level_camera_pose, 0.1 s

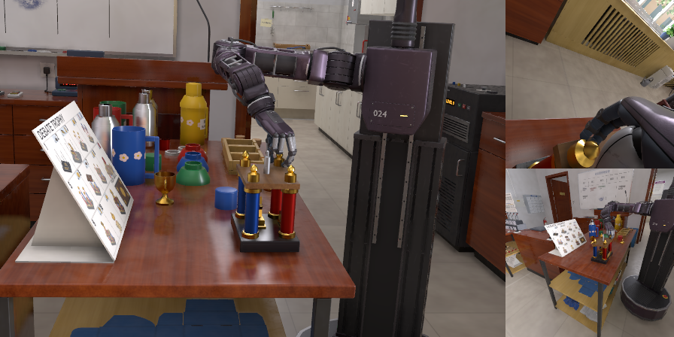R 78 316 1403, -1 100 1, 76 1 -65, 29, tips 12 18 104, 20 60 105, 5 60 105, -8 33 53, -18 33 47. Base. Camera 1245, 1 23 97, 100 -5 0
R519579601499600501576501435029t500500500i500500500m500500500r500500500l500500500 B500500500

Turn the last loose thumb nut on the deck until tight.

R520579601500600500596500473019t500505500i500495500m500495500r499501503l500500503
